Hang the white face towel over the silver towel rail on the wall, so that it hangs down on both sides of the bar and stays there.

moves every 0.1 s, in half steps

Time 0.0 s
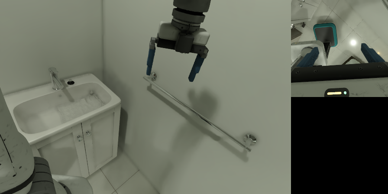C538 R526552342500600500600500499110e452504286

R500500500500500500460
R490508506500498500500
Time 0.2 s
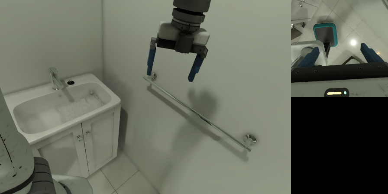C538 R526552342500600500600500499103e452504286

R475520519500496500500
R454536533500492500500
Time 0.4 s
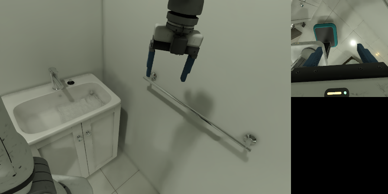C538 R523555344500600500600500501085e451504286

R437550544500490500500
R427558551500488500500
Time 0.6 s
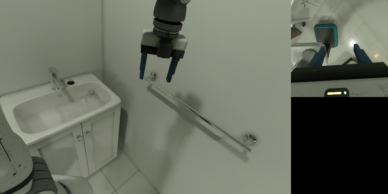C538 R515561349501600500600499505070e449504284

R424560553500486500500
R424560553502486501500
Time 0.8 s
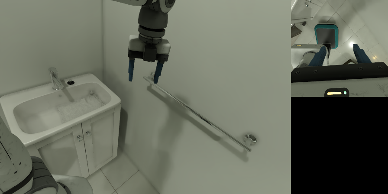C538 R507567355501600500599499511070e448504283

R424560553502486501500
R424560553500488500500
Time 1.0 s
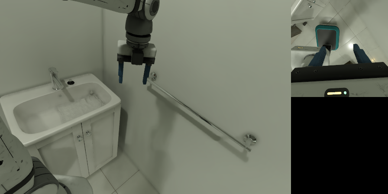C538 R499574360501600500599499516070e448504283

R424562553500488500500
R425562554501486503500
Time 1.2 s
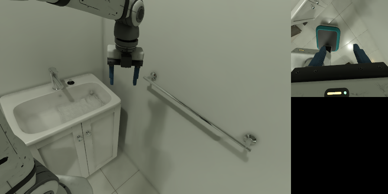C538 R491580366501600500598499520070e449504284

R425560554501486503500
R425560556502486501500
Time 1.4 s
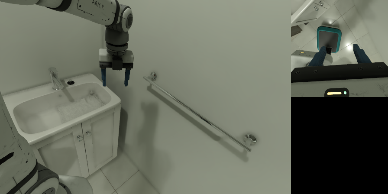C538 R483587372501600500597499525070e450504287

R423562555502488501500
R424560553502488501500
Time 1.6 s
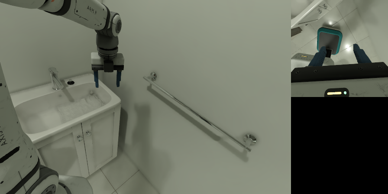C538 R474593378501600500596499529070e450505291

R425560554500486500500
R425560556499486502500
